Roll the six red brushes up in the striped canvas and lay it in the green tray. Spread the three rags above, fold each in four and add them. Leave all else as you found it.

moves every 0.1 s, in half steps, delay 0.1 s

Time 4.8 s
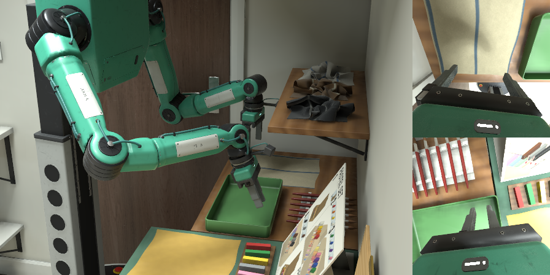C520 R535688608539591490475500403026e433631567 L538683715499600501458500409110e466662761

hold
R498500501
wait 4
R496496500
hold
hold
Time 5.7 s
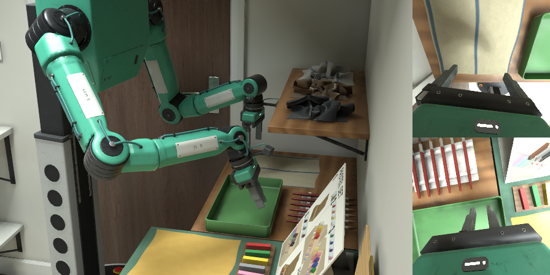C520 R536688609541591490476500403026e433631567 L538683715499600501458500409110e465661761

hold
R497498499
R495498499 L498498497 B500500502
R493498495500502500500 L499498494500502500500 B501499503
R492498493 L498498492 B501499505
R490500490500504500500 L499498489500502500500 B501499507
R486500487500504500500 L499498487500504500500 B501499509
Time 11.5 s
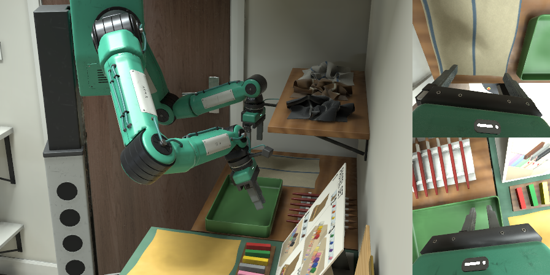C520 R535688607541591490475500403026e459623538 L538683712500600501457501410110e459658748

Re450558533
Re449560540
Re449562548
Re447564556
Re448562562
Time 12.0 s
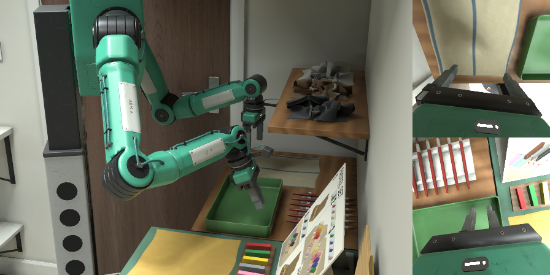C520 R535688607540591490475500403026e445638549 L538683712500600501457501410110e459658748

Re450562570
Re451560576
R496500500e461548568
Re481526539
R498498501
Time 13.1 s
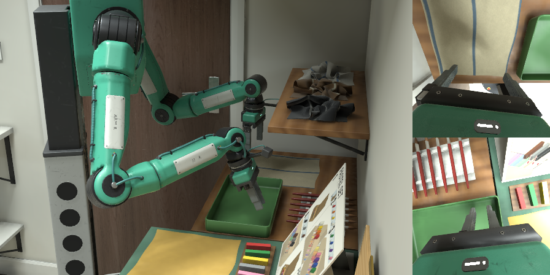C520 R535688606541591490475500403026e434651564 L538683712500600501457501410110e459658749

L498500513499518498500e494502497
L497502518499526498500e492504498
L497502523500534500500e490504499
L497502527500540500500e489504497
L496502530499544498500e487504498
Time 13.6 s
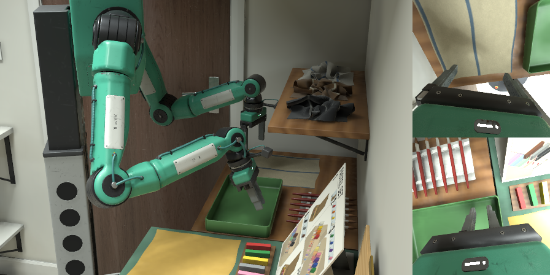C520 R535688606541591490475500403026e434651564 L538684716500600500437500422110e456659748

L495506535499548498500e483506498
L492506539500552500500e483506498
L492506539500554500500e485506497
L491508540500556500500e482506497
L489508541502556499500e480506498
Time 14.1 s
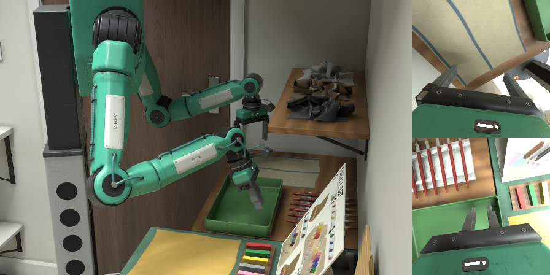C520 R535688606541591490475500403026e434651564 L537686726500600499409500458110e451661747

L489506541502552499500e483506498
L488508539502550499500e483506498
L487508537502546499500e485506497
L488506535502542499500e486504499
L488506528500536500500e490502499
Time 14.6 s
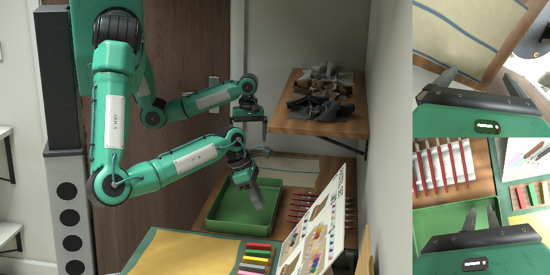C520 R535688607541591490475500403026e434651564 L534688736500600500400500503110e447663747

L491504524500528500500e492502498
L494502517502522499500e495502499
L495500512502514499500e497502499
hold
L497500502
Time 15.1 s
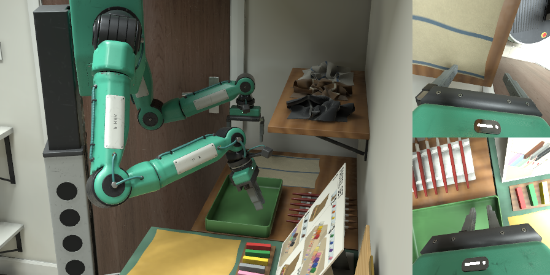C520 R535688606541591490475500403026e434651564 L533689740500600500403500524110e445663747

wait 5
L497498502
hold
L497498502
hold
hold
R512500500 L498498501
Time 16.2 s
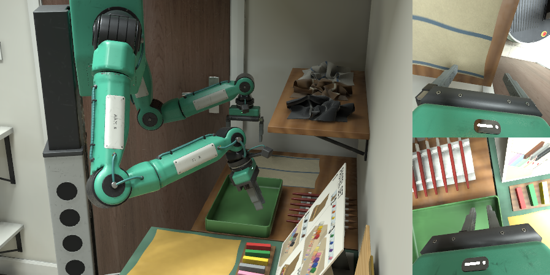C520 R535688606541591490475500403026e434651564 L532689741500600500403500524110e444663747

R527504499
R543508499
R554510497
R561510498
R561510498
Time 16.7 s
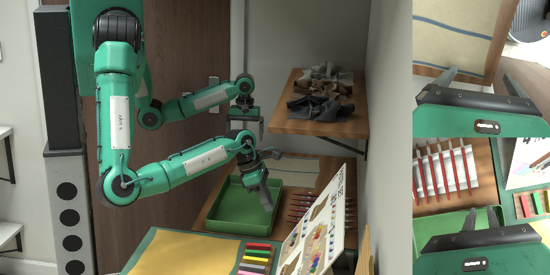C520 R545690606541591490475500403026e443653568 L532689741500600500403500524110e445663747

R561510498
R561510498
R560510496
R560510496
R561510498
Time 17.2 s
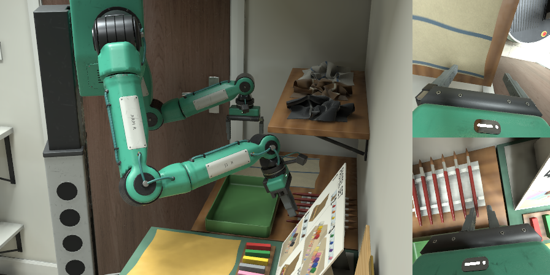C520 R562694605541591490475500403026e457653573 L532689741500600500403500524110e444663747

R559510499499498498500
R547508498
R533504497
R516500500500500500500
hold
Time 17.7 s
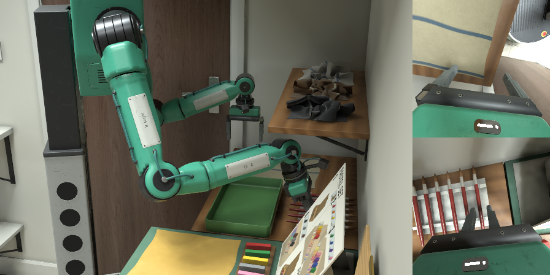C520 R575696604541591490476500403026e466653576 L532689741500600500403500524110e444663747

R498498501
hold
hold
R503506501
R505516501
R508522502
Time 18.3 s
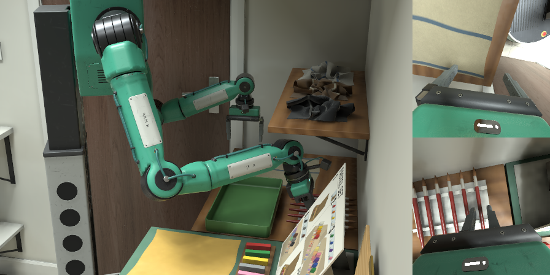C520 R576698604541591490476500403026e466653577 L532689741500600500403500524110e444663747

R507522500
R507522500
R505520501
R503512501
R501502502
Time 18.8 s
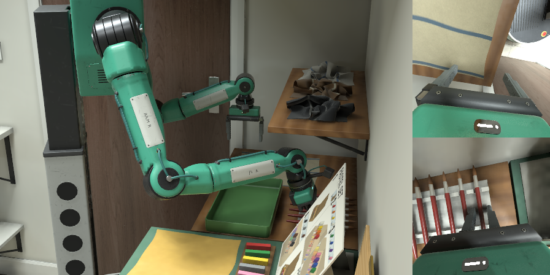C520 R578704604541591490476500403026e468653579 L532689741500600500403500524110e444663747

hold
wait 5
R499496503
hold
hold
hold
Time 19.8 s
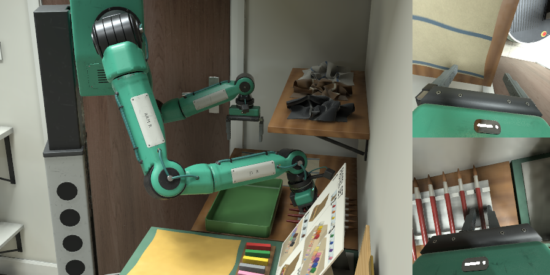C520 R578704605541591490476500403026e468653579 L532689741500600500403500524110e444663747

R498498501500500500474
hold
hold
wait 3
R496488500
R495478503
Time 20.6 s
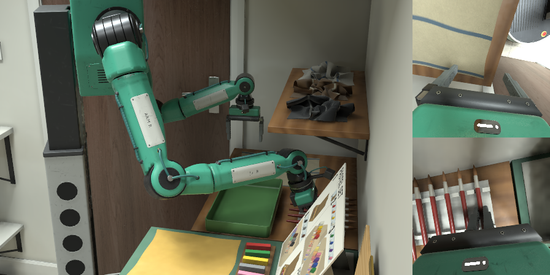C520 R578704605541591490476500403010e468653579 L532689741500600500403500524110e444663747

R495468507
R497464515
R502468540500496500500
R507478569500492500500
R512490585500492500500e533504541
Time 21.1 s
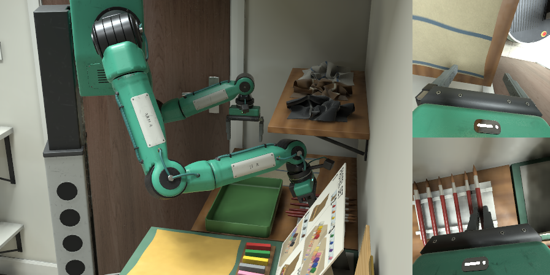C520 R578697610541591491478500402010e470653582 L532689740500600500403500524110e444663747

R515496591500492500500e534502547
R515498591500492500500e533502550
R513496592500490500500
R512496590500490500500
R513496592502490499500
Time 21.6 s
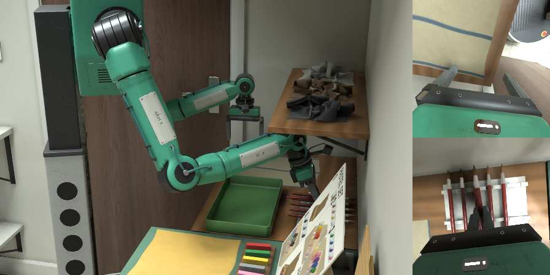C520 R582696634541591494486499401010e479654595 L532689741500600500403500524110e444663747

R515498591502492499500
R515498591500492500500
R513496592500492500500
R509498589500490500500
R503498581500486500500
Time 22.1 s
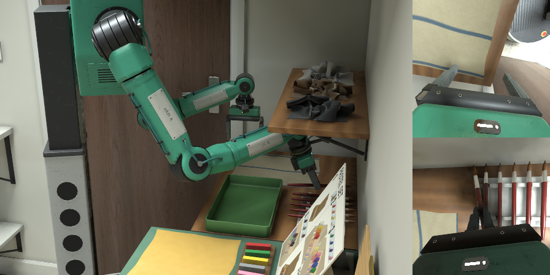C520 R586696658542591497493500400010e486653611 L532689741500600500403500524110e444663747

R495498572499480498500
R486498561502472499500
R481498555502468499500
R478498550500466500500
R476498551500466500500
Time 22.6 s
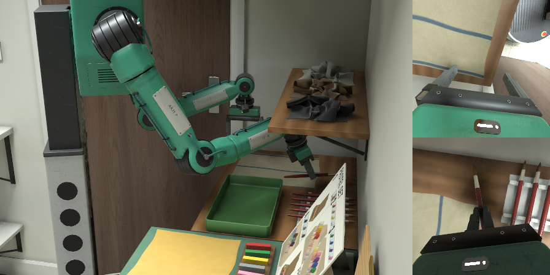C520 R584696676542591506516500401010e487652615 L532689741500600500403500524110e444663747

R476498551500466500500
R474498552500466500500e510494501
R474498552500466500500
R475498549502466499500
R473500550503466501500
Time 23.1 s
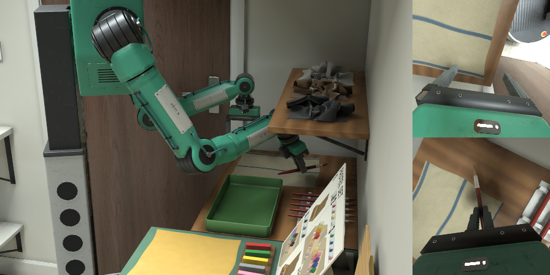C520 R578696689538591519546499411010e489651616 L532689741500600500403500524110e444663747

R472500548501468502500
R470500545500468500500
R468502541500466500500
R468504537500466500500
R468502532500466500500
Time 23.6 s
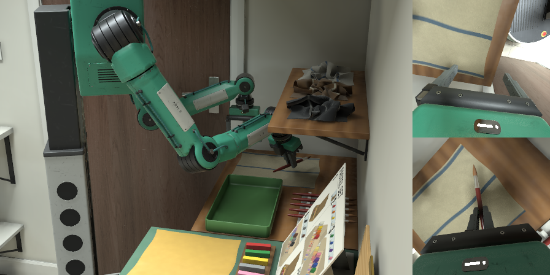C520 R570697701530591530571500429010e490651617 L532689741500600500403500524110e444663747

R465504532500466500500
R464504530500466500500
R462506531500466500500
R464504530500468500500
R465506527501468502500
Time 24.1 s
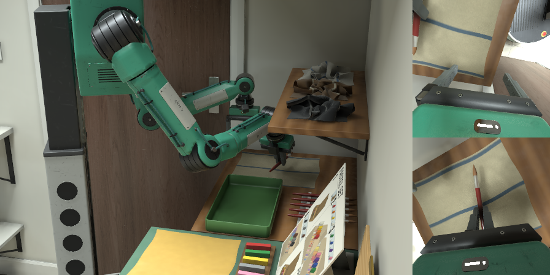C520 R561699709520591537589499454010e491650617 L532689741500600500403500524110e444663747

R470506524501468502500
R472510520500474500500
R478512517502482499500
R481518511500490500500
R487522505
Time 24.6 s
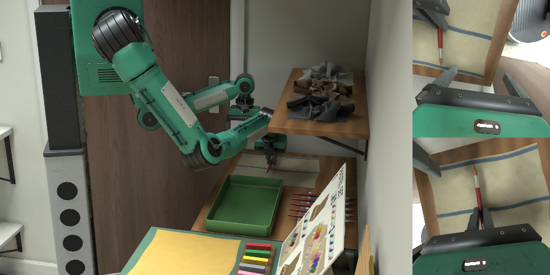C520 R555702715510591541597500475010e492649619 L532689741500600500403500524110e444663747

R492520502
R494516501
hold
hold
hold
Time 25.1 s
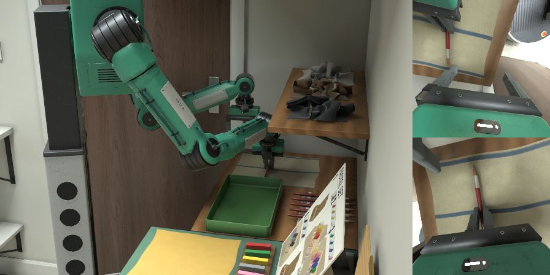C520 R553705716510591541597500476010e491650620 L532689741500600500403500524110e444663747

R497500499500500500516
R497498499
hold
R499496498
R498488497
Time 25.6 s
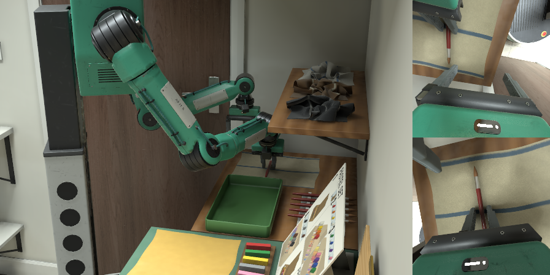C520 R553705716510591541597500476026e491650620 L532689741500600500403500524110e444663747

R500478496
R503468494
R507462489500502500500
R514468480500512500500
R522478474500524500500
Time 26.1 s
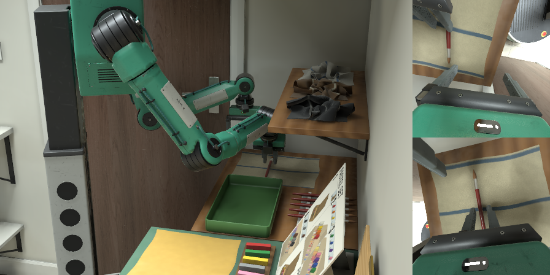C520 R555698713512591540596500473026e492649617 L532689741500600500403500524110e444663747

R525488467500532500500
R528492464500534500500
R528494461500536500500
R530492460500536500500
R531492457500536500500
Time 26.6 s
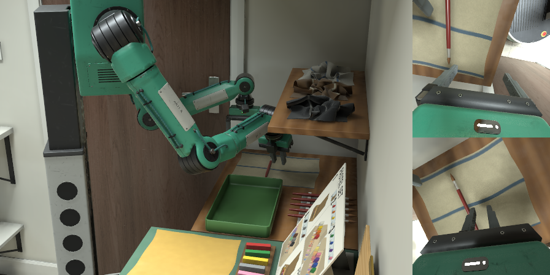C520 R563696704523591535583500444026e490651614 L532689741500600500403500524110e444663747

R531494457500536500500
R528494456499536498500
R527494455499536498500
R527494450500536500500
R526496444500536500500
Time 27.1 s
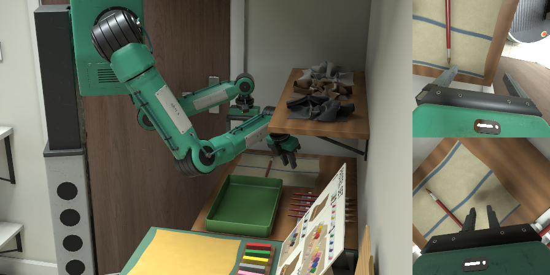C520 R571695692533591525560500420026e487652612 L532689741500600500403500524110e444663747

R522498441499536498500
R519498441499536498500
R519498441500536500500
R519498441500536500500
R520498438500536500500
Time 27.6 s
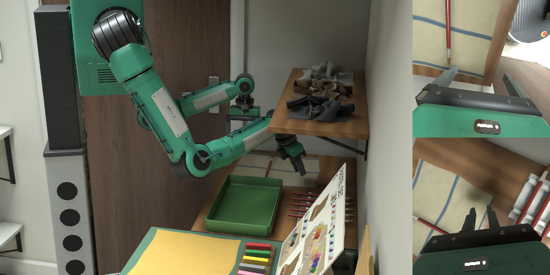C520 R577695676540591513531500405026e484654610 L532689741500600500403500524110e444663747

R518498439500536500500e499500489
R517498437499536498500
R517498437499536498500
R515498438500536500500
R513498437500534500500
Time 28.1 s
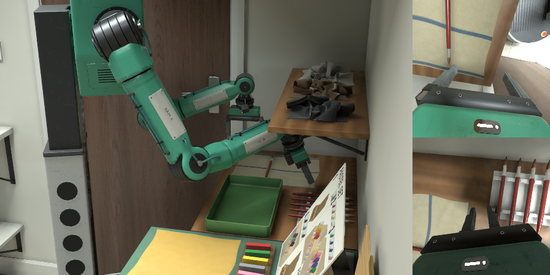C520 R582695660542591499498500400026e483654608 L532689741500600500403500524110e444663747

R509498431500528500500
R502500423500520500500
R495500415500512500500
R488502410499508498500
R485502409499506498500
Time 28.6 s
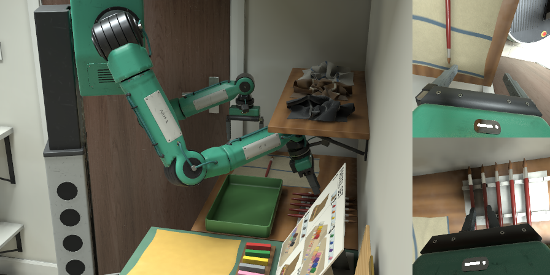C520 R583695639542591492481500402026e479655599 L532689741500600500403500524110e444663747

R485504409500506500500e479494443
R487502413
R487502413500504500500
R487502429498504501500
R492500449498504501500
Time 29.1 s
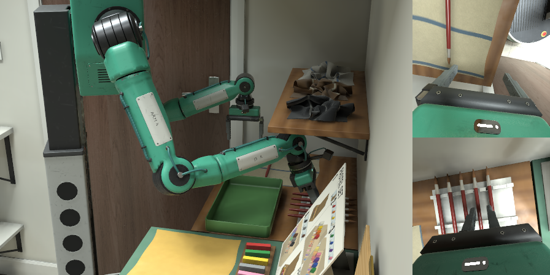C520 R580696617541591490477500403026e472654585 L532689741500600500403500524110e444663747

R495498475
R498498492
hold
hold
hold
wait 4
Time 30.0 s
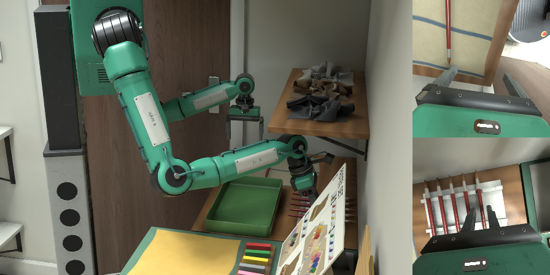C520 R580696614541591490476499403026e472653583 L532689741500600500403500524110e444663747

R500512500
R502528499
R502534499
R502532499
R500518500
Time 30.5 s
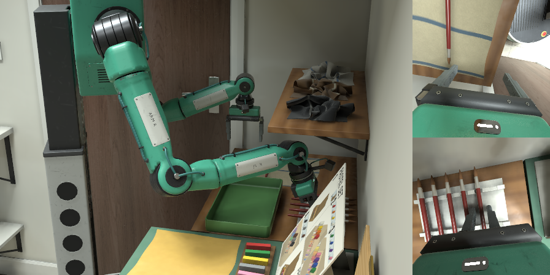C520 R580703613540591490476499403026e472654585 L532689741500600500403500524110e444663747

hold
R497498499
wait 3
R498498501500500500474
hold
hold
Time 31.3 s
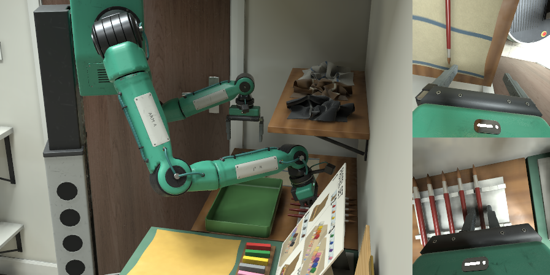C520 R580704613541591490476500403011e471654585 L532689741500600500403500524110e444663747

hold
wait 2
R498488501
R497478502
R494466506
R496462516
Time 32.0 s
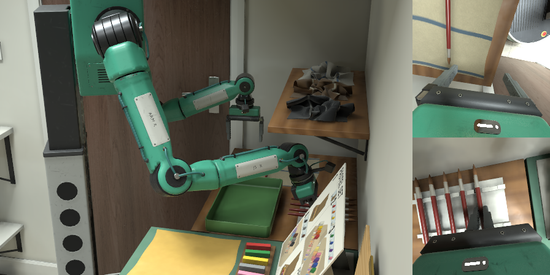C520 R580701613541591490476500403010e471654584 L532689741500600500403500524110e444663747

R501468543499496498500
R507480569500492500500
R512488585500490500500
R515494591500490500500
R513498592500490500500
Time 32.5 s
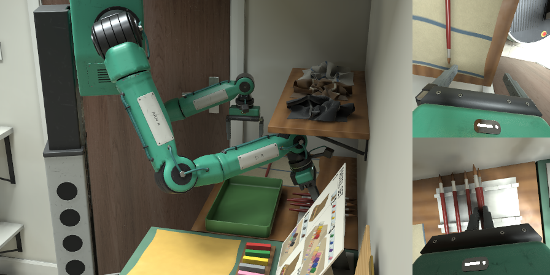C520 R582696628541591492482499402010e477654593 L532689741500600500403500524110e444663747

R512496590502490499500
R512496590502490499500e532496548
R512496590500490500500e535492549
R513496592500490500500
R509496589500488500500
